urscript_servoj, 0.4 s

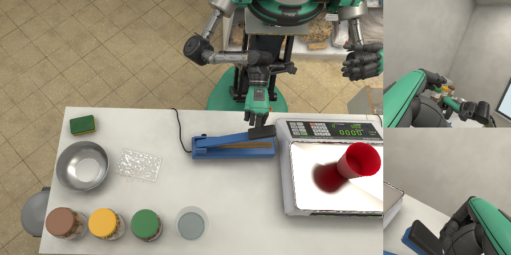R joints 59 31 -33 108 22 -86 45, 601 -151 228, 42 7 -90, 91 -10 41, 0, tips 25 44 80, 17 47 124, 6 43 75, -10 40 66, -22 39 60. L joints 59 14 2 105 84 -83 41, 454 73 430, -20 -92 -33, -86 33 -40, 96, tips 15 12 123, 21 -106 124, 4 -106 125, -13 -107 122, -28 -104 102. Torso joints 333. Camera 1025 -388 1236, -38 1 -93, -2 100 2
servoj([1.0250, 0.5419, -0.5800, 1.8911, 0.3813, -1.4993, 0.7787]) # right
rq_move(255) # right
set_thumb([0.025, 0.044, 0.080]) # right
set_index([0.017, 0.047, 0.124]) # right
set_middle([0.006, 0.043, 0.075]) # right
set_ring([-0.010, 0.040, 0.066]) # right
set_little([-0.022, 0.039, 0.060]) # right
servoj([1.0230, 0.2431, 0.0311, 1.8268, 1.4600, -1.4495, 0.7200]) # left
rq_move(0) # left
set_thumb([0.015, 0.012, 0.123]) # left
set_index([0.021, -0.106, 0.124]) # left
set_middle([0.004, -0.106, 0.125]) # left
set_ring([-0.013, -0.107, 0.122]) # left
set_little([-0.028, -0.104, 0.102]) # left
set_torso([0.333])

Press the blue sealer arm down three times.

servoj([1.0165, 0.5397, -0.5856, 1.8809, 0.3705, -1.4838, 0.7818]) # right
set_thumb([0.025, 0.045, 0.080]) # right
set_index([0.014, 0.049, 0.125]) # right
set_ring([-0.010, 0.040, 0.067]) # right
